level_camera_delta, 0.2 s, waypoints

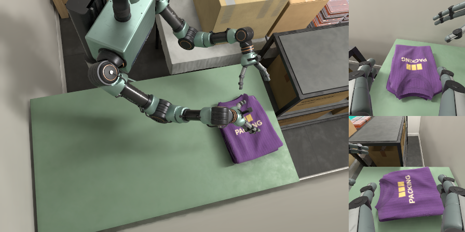R 430 1087 386, 75 62 22, 29 -1 -96, 126, tips 0 -74 145, 12 73 147, -12 73 147. L 484 1118 578, 31 50 -81, -93 0 -36, 126, tips 0 74 145, 12 -73 146, -12 -73 146. Base. Camera 1364, 7 94 33, 100 -8 0

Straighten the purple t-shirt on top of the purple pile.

done
